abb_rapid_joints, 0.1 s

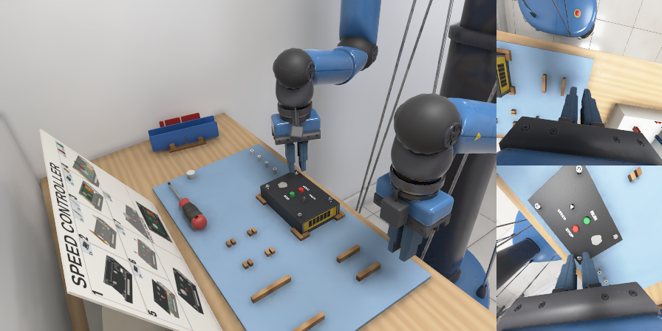R joints -23 -6 115 0 -109 137, 367 -94 77, 0 0 -100, 91 -42 0, 15. L joints -1 -5 118 0 -113 0, 391 213 95, 0 0 -100, 1 100 0, 12. Torso joints 730. Camera 774 460 566, -37 -73 -57, -85 52 -10
T_ROB_R: MoveAbsJ [-22.9,-5.9,115.4,-0.1,-109.3,137.5], vmax, fine, tool0;
T_ROB_R: g_MoveTo 14.8;
T_ROB_L: MoveAbsJ [-0.6,-5.2,118.1,-0.1,-112.9,0.1], vmax, fine, tool0;
T_ROB_L: g_MoveTo 11.9;
Set_torso [729.7];

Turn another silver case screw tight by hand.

T_ROB_R: MoveAbsJ [-23.9,-4.6,114.0,0.0,-109.3,117.6], vmax, fine, tool0;
